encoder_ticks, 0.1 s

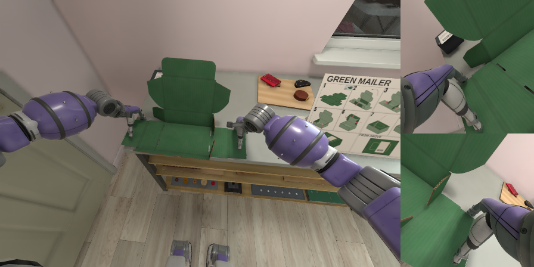R joints 54 32 -59 91 27 -71 51, 498 -124 824, -17 0 -98, 98 0 -17, 96, tips 15 -12 123, 24 106 124, 7 108 124, -10 40 66. L joints 67 56 -75 78 60 -42 24, 516 335 824, -17 2 -99, -98 10 17, 96, tips 15 12 123, 23 -105 125, 6 -108 125, -10 -40 66. Torso joints 499. Base. Head 5 55. Camera 118 7 1382, 57 5 -82, 9 -100 0
2668,2413,1373,3086,2358,1245,2633,96,15,-12,123,24,106,124,7,108,124,-10,40,66,2807,2683,1194,2938,2733,1570,2322,96,15,12,123,23,-105,125,6,-108,125,-10,-40,66,499,0,0,2048,2109,2678

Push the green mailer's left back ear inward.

2653,2426,1372,3119,2349,1238,2643,95,15,-12,123,24,106,124,7,107,125,-10,40,66,2790,2711,1195,2984,2711,1567,2359,96,15,12,123,23,-105,124,6,-107,125,-10,-40,66,499,0,0,2048,2108,2677
